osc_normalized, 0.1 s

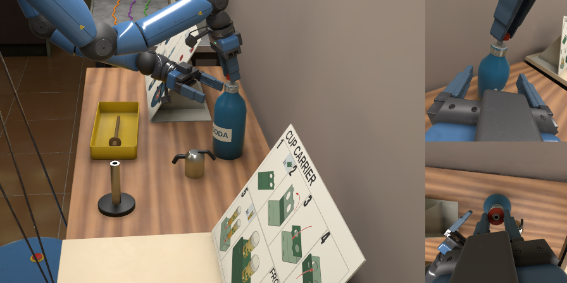R 669 -127 256, 28 3 -96, 14 -99 1, 32. L 624 -76 183, 67 -72 -17, -73 -68 0, 94. Base. Camera 154 -1592 894, 27 83 -48, 96 -28 4

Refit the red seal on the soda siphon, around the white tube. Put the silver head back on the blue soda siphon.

[-0.003, -0.001, -0.035, 0.000, 0.000, 0.000, 0.42, 0.000, 0.000, 0.000, 0.000, 0.000, 0.000, -0.99, 0.000, 0.000, 0.000]
